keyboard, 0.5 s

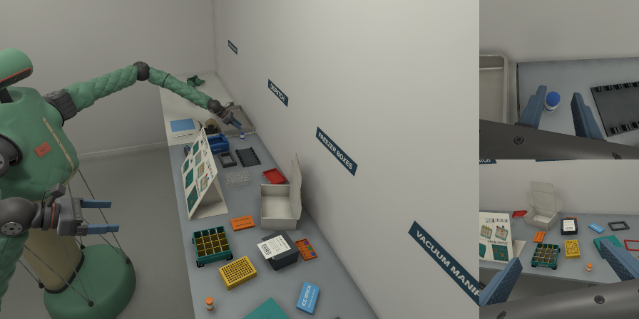R -356 585 547, 80 43 41, 51 -14 -85, 110. L -3 929 1661, 77 64 -6, -7 -1 -100, 36. Base. Camera 1042, 0 59 81, 100 0 0

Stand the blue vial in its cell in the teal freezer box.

L> a2 f4 w7
